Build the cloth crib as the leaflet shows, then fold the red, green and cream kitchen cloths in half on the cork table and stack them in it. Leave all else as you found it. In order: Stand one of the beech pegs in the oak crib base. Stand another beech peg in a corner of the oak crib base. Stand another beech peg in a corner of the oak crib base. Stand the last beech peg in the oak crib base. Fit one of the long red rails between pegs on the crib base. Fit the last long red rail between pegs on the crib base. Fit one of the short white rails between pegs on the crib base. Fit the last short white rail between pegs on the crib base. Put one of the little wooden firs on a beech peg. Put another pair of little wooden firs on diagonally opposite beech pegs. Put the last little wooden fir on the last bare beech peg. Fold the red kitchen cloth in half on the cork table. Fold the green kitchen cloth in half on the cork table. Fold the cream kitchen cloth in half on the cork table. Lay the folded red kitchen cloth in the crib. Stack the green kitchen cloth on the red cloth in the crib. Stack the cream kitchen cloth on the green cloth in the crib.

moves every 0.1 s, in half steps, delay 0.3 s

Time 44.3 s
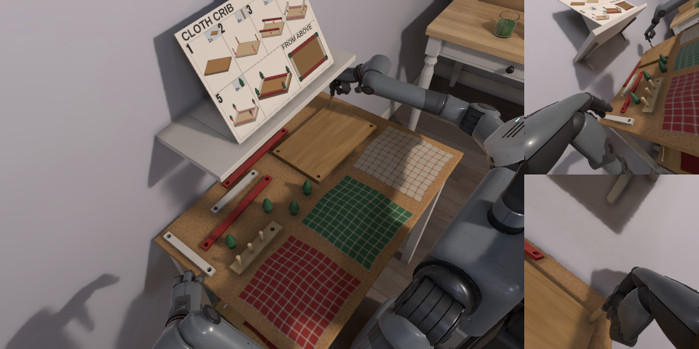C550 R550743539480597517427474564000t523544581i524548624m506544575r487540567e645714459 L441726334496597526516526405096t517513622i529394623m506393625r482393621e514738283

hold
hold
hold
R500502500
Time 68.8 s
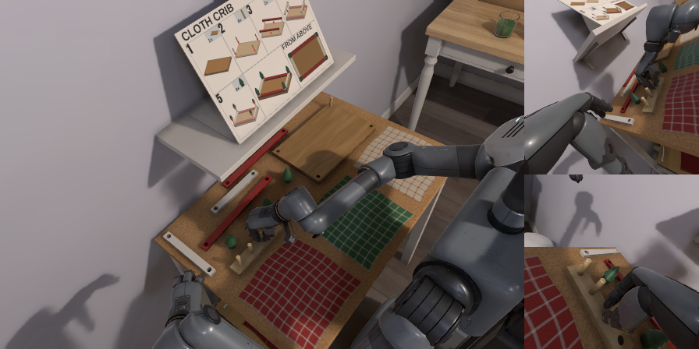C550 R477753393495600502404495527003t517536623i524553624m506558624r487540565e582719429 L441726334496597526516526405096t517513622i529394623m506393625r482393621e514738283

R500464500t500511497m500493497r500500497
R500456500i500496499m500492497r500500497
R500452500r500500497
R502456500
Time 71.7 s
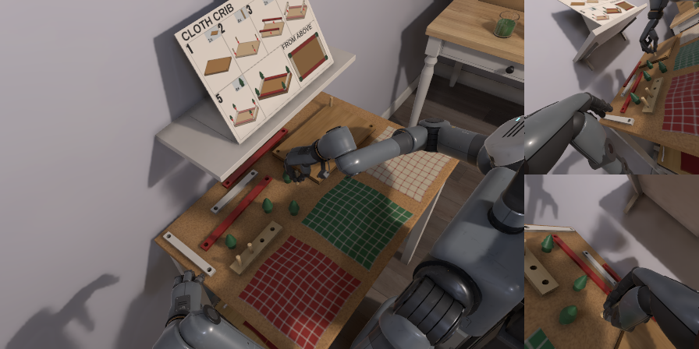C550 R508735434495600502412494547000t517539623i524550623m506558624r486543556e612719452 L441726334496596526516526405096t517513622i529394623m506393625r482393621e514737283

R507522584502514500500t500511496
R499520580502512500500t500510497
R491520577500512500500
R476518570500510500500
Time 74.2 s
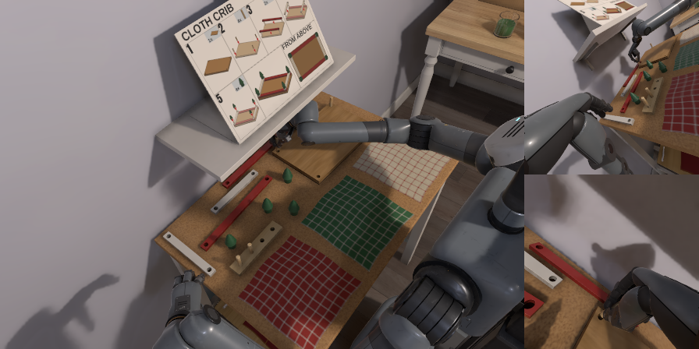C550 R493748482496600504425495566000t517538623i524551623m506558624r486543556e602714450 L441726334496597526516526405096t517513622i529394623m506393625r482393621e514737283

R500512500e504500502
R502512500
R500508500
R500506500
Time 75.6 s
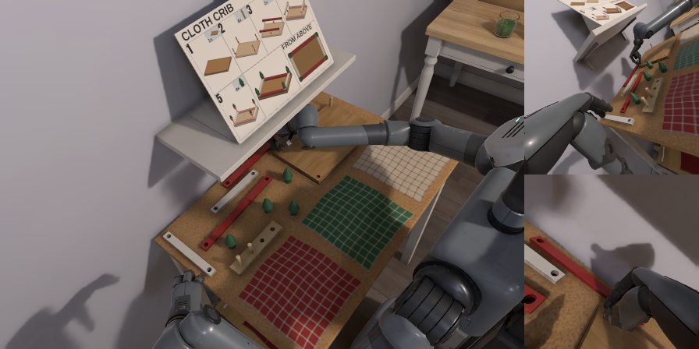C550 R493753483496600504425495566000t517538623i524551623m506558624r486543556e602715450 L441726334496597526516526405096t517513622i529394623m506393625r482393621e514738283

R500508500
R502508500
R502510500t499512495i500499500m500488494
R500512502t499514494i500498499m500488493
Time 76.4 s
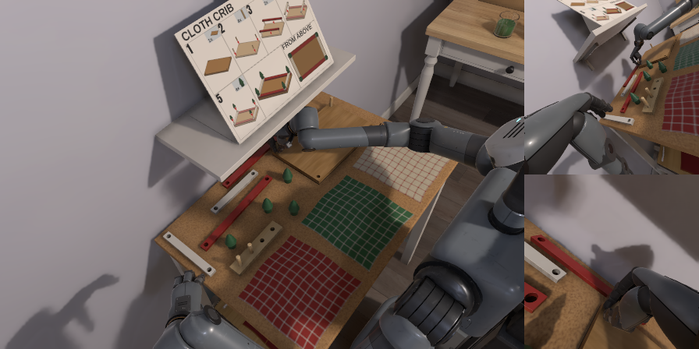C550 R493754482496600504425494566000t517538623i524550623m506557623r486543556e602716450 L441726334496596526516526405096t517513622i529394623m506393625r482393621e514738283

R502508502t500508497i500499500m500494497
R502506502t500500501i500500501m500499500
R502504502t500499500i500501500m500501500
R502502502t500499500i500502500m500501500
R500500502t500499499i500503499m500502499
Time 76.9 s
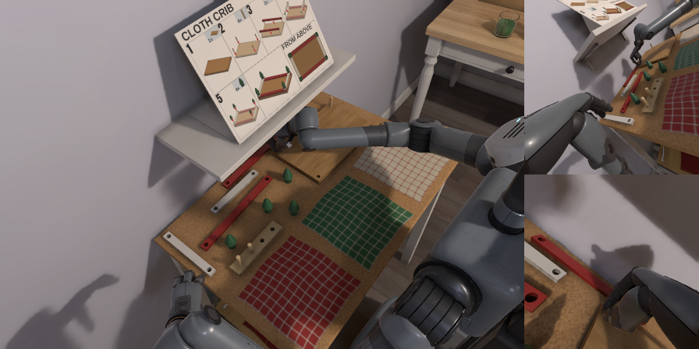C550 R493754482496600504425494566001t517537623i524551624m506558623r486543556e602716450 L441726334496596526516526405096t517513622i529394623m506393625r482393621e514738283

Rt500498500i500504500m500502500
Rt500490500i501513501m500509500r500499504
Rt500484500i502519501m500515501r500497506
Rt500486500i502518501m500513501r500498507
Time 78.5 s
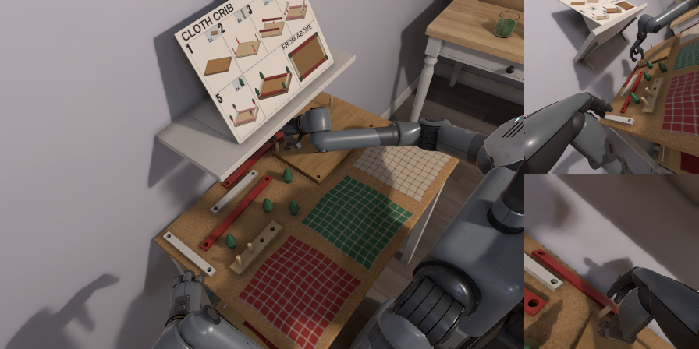C550 R497744478484598514425478563042t517517623i526576624m506576625r487540566e611718453 L441726334496597526516526405096t517513622i529394623m506393625r482393621e514738283

R543490420497490494500
R519490414497486492500
R496490406495484490500e476496498
R483488401493482491500e459492495
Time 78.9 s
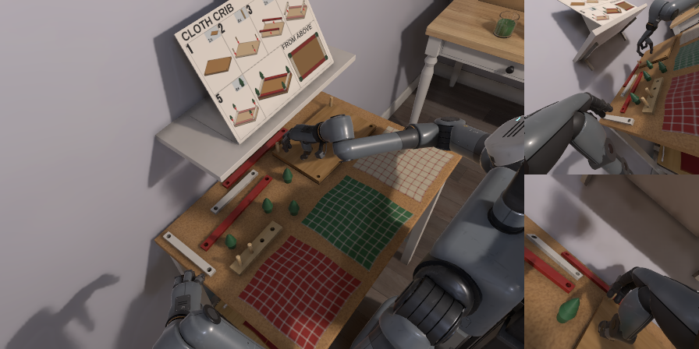C550 R510741461483598512421479557042t517517623i526576624m506576625r487540566e625722455 L441726335496597526516526405096t517513622i529394623m506393625r482393621e514737283

R483488401495482490500
R483486401495482492500
R482488403495484492500
R468492408495486492500
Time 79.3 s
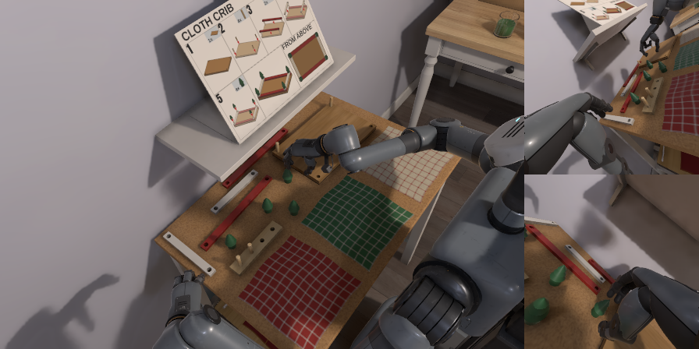C550 R508738440488599507413486547042t517517623i526576624m506576625r487540566e618721453 L441726334496597526516526405096t517513622i529394623m506393625r482393621e514737283

R455496416497488494500
R443500421498490496500
R437502423498492498500e428484462
R433502425500494500500e428480458
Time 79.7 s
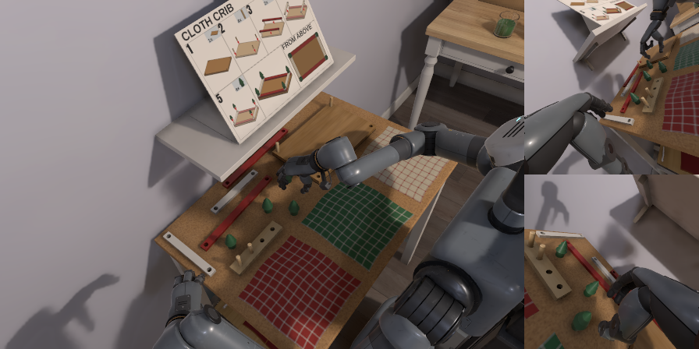C550 R502737420492600504408492538042t517517623i526576624m506576625r487540566e605720448 L441726334496597526516526405096t517513622i529394623m506393625r482393621e514737283

R433502425500494500500e432480452
R433502425498494500500e433480446
R435502425498494500500
R435504425500494500500
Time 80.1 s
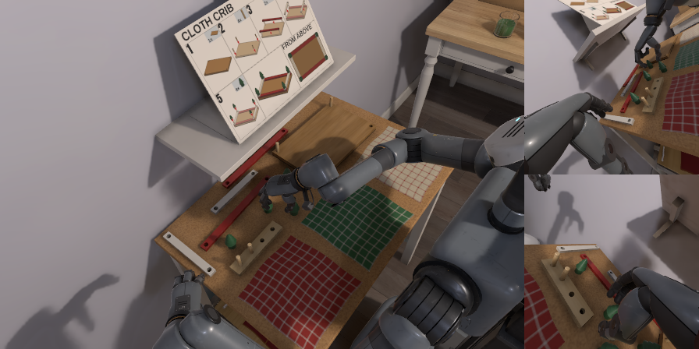C550 R489737406494600503406493534042t517517623i526576624m506576625r487540566e593718442 L441726334496597526516526405096t517513622i529394623m506393625r482393621e514737283

R438504429500494500500
R449510444498494500500
R467516465
R485522485
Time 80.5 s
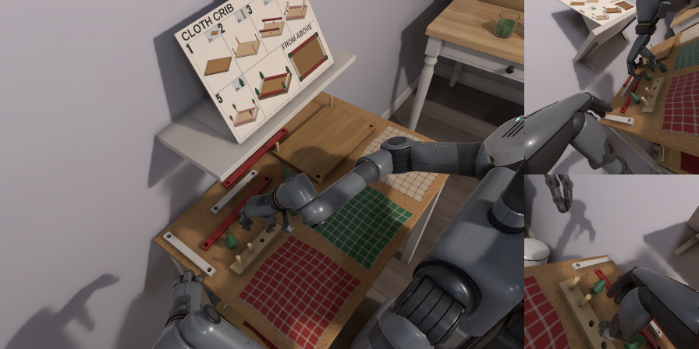C550 R474738388495600502404495529042t517517623i526576624m506576625r487540566e576711425 L441726334496597526516526405096t517513622i529394623m506393625r482393621e514737283

R494522497500500502500
R498516500
R500508500
R500504500
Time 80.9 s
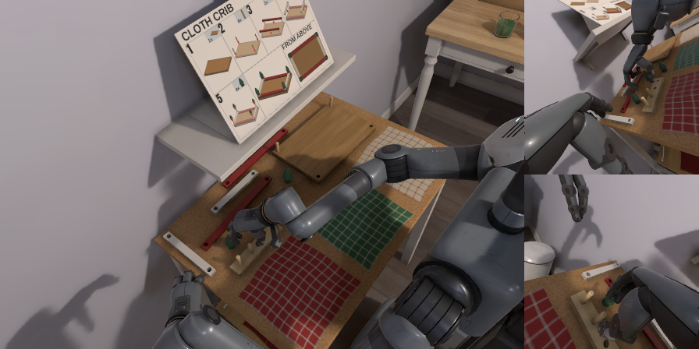C550 R469742383495600501404495527042t517517623i526576624m506576625r487540566e573711420 L441726334496597526516526405096t517513622i529394623m506393625r482393621e514737283

hold
hold
R502500500
hold
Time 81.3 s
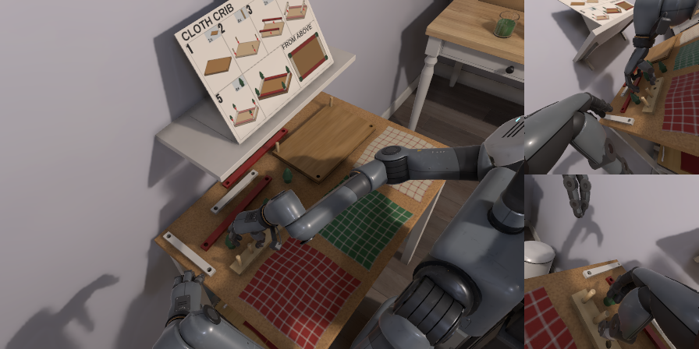C550 R469743383495600502404495527042t517517623i526576624m506576625r487540566e573712420 L441726334496597526516526405096t517513622i529394623m506393625r482393621e514737283

hold
R500508500
R500518502
R500528502
R500532502e504508502
R500528500e502502504
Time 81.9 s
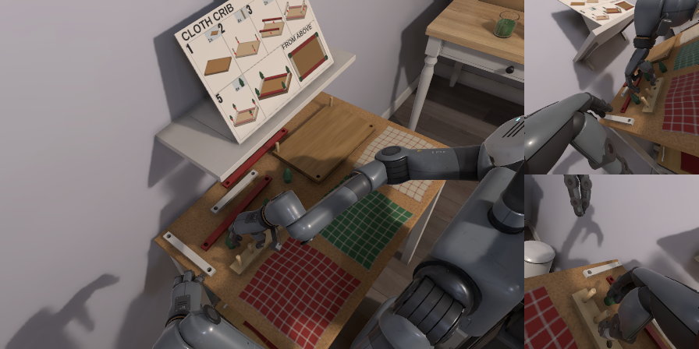C550 R469745383495600502404495527042t517517623i526576624m506576625r487540566e574713420 L441726334496597526516526405096t517513622i529394623m506393625r482393621e514737283

R502522502e501496508
R502512500e501492508
R500506500e499490506
Re498492504
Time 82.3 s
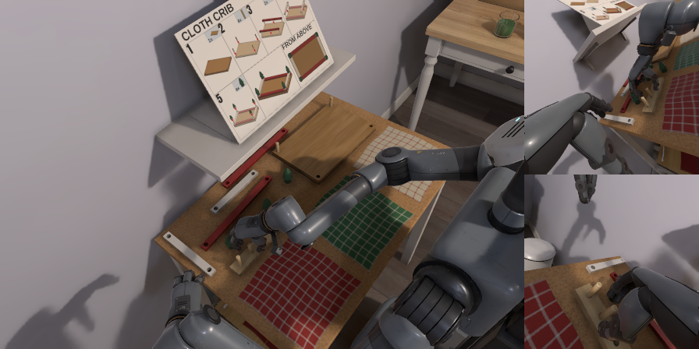C550 R469751383495600502404495527042t517517623i526576624m506576625r487540566e574714420 L441726334496597526516526405096t517513622i529394623m506393625r482393621e514737283

R500500502
hold
hold
Rt500503501i500498501m500497500
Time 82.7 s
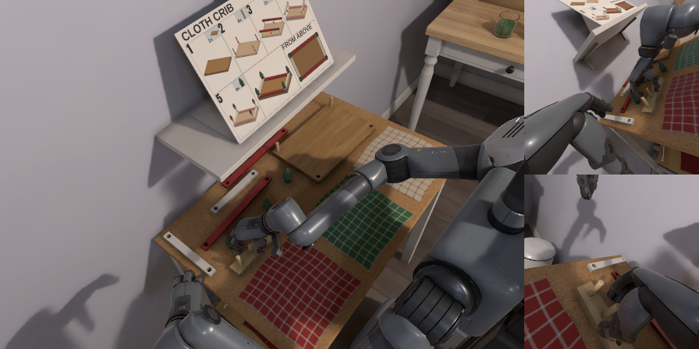C550 R469752384495600502404495527042t517517623i526576624m506576625r487540566e574712421 L441726334496597526516526405096t517513622i529394623m506393625r482393621e514738283

Rt500505501i500496501m500495500
Rt500505500i500495500m500495500
Rt500505500i499493500m500495500
Rt500505500i499493500m500495500
Ri499494500m500495500
Rt500505500i499493500m500495500
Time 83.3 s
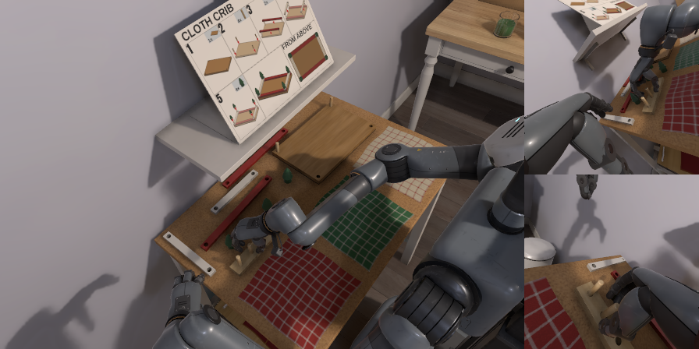C550 R469752384495600502404495527033t517522624i526572625m506571625r487540566e574712421 L441726334496597526516526405096t517513622i529394623m506393625r482393621e514738283

Rt500505500i499493500m500495500
Rt500505500i499493500m500495500
Rt500505500i499493499m500495500
Rt500505500i499493499m500495500
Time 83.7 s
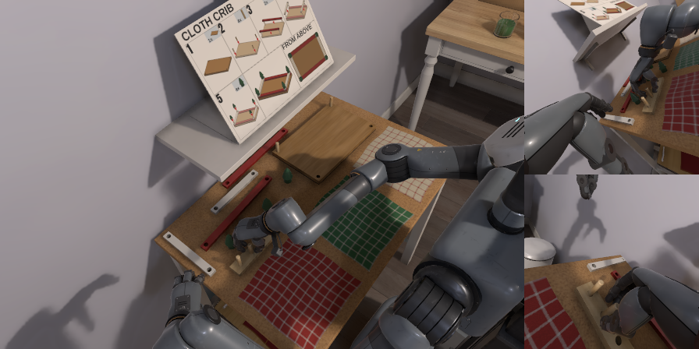C550 R469752384495600502404495527020t517527624i525563625m506565625r487540566e574712421 L441726334496597526516526405096t517513622i529394623m506393625r482393621e514738283

Rt500505500i499494500m500494500
Rt500506500m500494500
Rt500501500i500498500m500499500
Rt501506498i500497498m500498498
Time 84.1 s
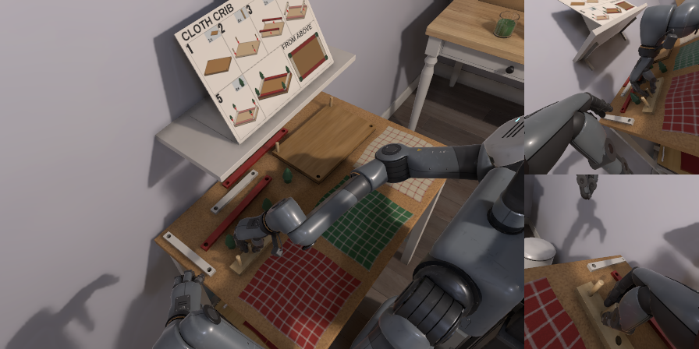C550 R469752383495600502404495527007t517533624i524554625m506559625r487540566e574712421 L441726334496597526516526405096t517513622i529394623m506393625r482393621e514738283

Rt501511496i500495498m500496497r500500497
Rt501515495i500494498m500493497
Rt501509497i500497499m500495498r500500497
Rr500500497
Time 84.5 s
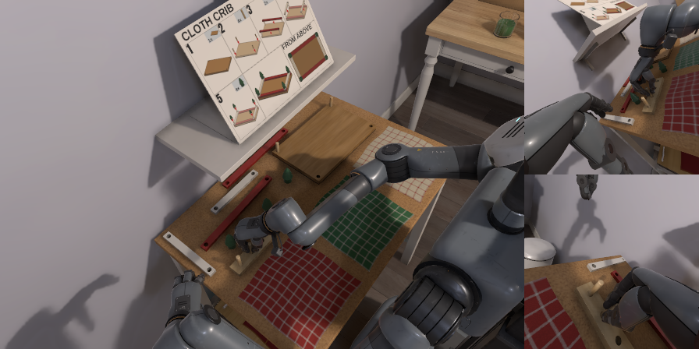C550 R469752383495600502404495527004t517534624i524552625m506557625r487540566e574712421 L441726334496597526516526405096t517513622i529394623m506393625r482393621e514738283

Rt501507498m500494497r500500497
Rr500500497
R500498500
R500484500r500501497
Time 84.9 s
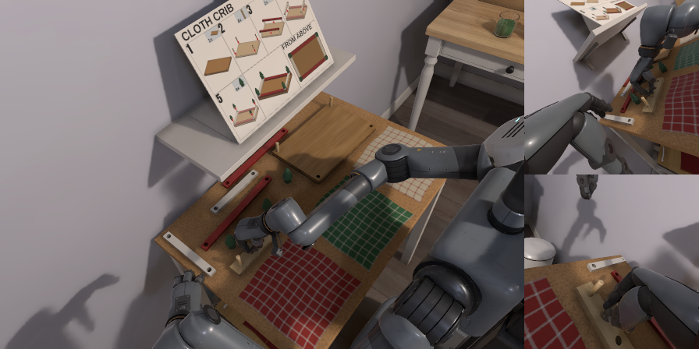C550 R469752383495600502404495527001t517537623i524551624m506558625r487540562e574712421 L441726334496597526516526405096t517513622i529394623m506393625r482393621e514738283

R502464500
R510446501
R520434504500502500500i500498499r500501498
R543436512500504500500
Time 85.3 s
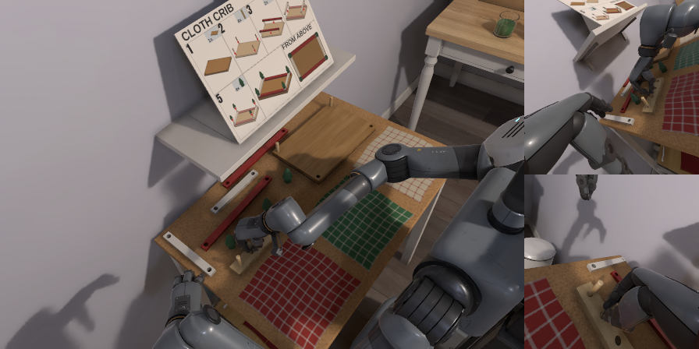C550 R469750384495600502404495527001t517536623i524551624m506557625r487541559e574711422 L441726334496597526516526405096t517513622i529394623m506393625r482393621e514738283

R566444520500506500500t500508497r500501499e528496550
R578464540500508498500t500510497i500497499m500493497e541506559
R577482556500508498500t500511496e551516560
R576496566500508498500i500496498m500492496e559518561
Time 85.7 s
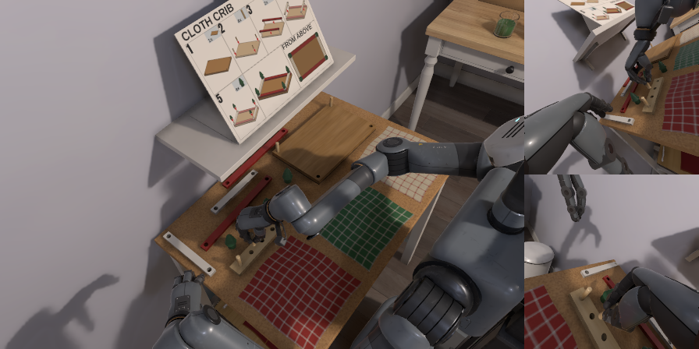C550 R474738384494600502404494529001t517536623i524551624m506557625r487542557e575709426 L441726334496596526516526405096t517513622i529394623m506393625r482393621e514738283

R574498570500508498500t501511496e565520557
R574500572500508498500e569520552
R575502574500508498500e573514550
R575502574500508498500e578514545
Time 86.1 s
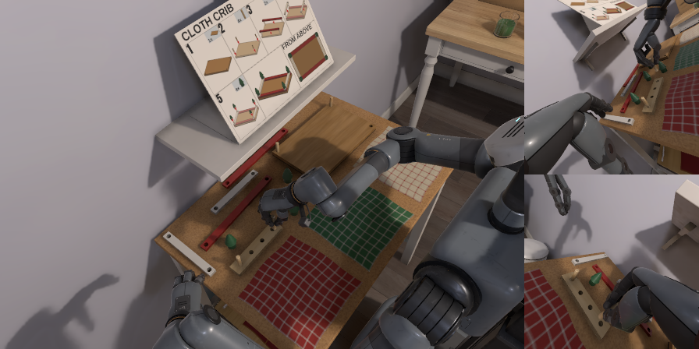C550 R492733397494600502406494535000t517537623i524550624m506557625r486543556e590713442 L441726334496596526516526405096t517513622i529394623m506393625r482393621e514737283

R575502574500508498500e580512539
R574502572502508498500e583510535
R572502572502508498500e585506531
R572502572500508498500i500498499e589502527
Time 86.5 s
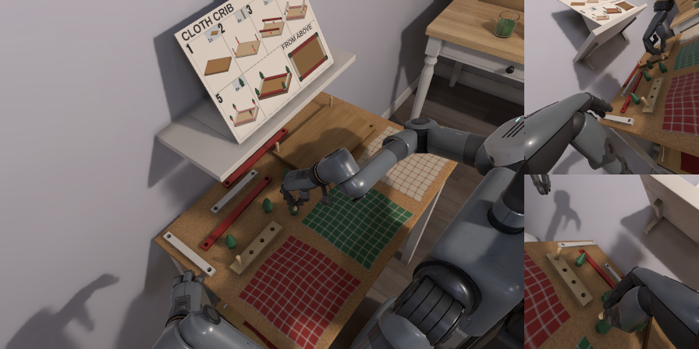C550 R508733412494600502409494540000t517537623i524550623m506557625r486543556e606716452 L441726334496596526516526405096t517513622i529394623m506393625r482393621e514737283

R575502574500508498500e594498522
R571502574500508498500e596494518
R567504577500508500500e595490512
R561506579500508500500
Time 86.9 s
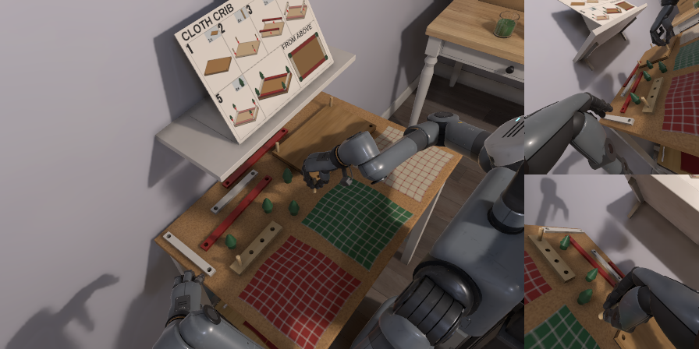C550 R521733425495600502411494545000t517537623i524550623m506557625r486543556e621717456 L441726334496596526516526405096t517513622i529394623m506393625r482393621e514737283

R559508583500508498500
R558508585500508498500
R558508585500508500500
R558508585502508500500
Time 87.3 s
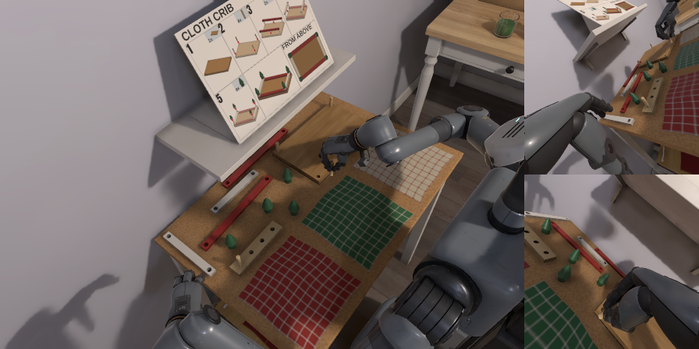C550 R536734442495600502413494550000t517537623i524550623m506557625r486543556e641715459 L441726334496596526516526405096t517513622i529394623m506393625r482393621e514738283

R557508583502508500500
R555508584500508500500e567464484
R558508585500508500500
R558508585500508500500
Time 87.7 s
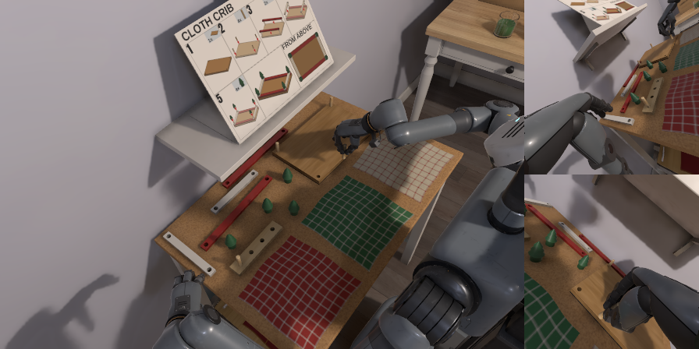C550 R550736462495600503417494555000t517537623i524550623m506557625r486543556e663709456 L441726334496596526516526405096t517513622i529394623m506393625r482393621e514738283

R557508583500508500500
R557508583502508500500i500499500m500491496
R555508584502506500500
R555508584500506500500
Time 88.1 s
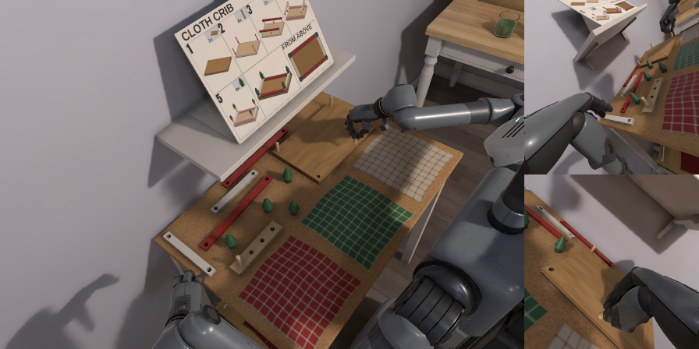C550 R562738480495600503420495560000t517537623i524550623m506557625r486543556e675701452 L441726334496596526516526405096t517513622i529394623m506393625r482393621e514738283

R555508582500508500500
R544514565
R530520542502504498500
R514524521
